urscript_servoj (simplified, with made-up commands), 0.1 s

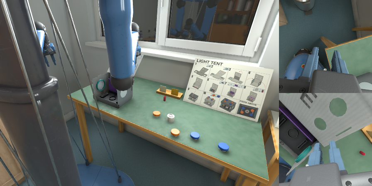R joints -5 2 126 3 -111 -32, 465 -170 235, 28 8 -96, 61 -78 12, 18. L joints 23 -6 134 0 -110 22, 392 347 230, 28 12 -95, 69 -71 12, 30. Torso joints 707. Base. Camera -435 -394 528, 87 17 -47, 20 -98 2
right: servoj([-0.0864, 0.0370, 2.2029, 0.0571, -1.9448, -0.5625])
right: rq_move(207)
left: servoj([0.3987, -0.1132, 2.3441, -0.0001, -1.9178, 0.3911])
left: rq_move(174)
set_torso([0.707])
set_base([0.000, 0.000, 0.0000])

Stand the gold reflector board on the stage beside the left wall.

right: servoj([-0.0114, 0.0516, 2.2222, 0.0636, -1.9414, -0.4801])
right: rq_move(119)
set_base([0.000, 0.000, -0.0001])
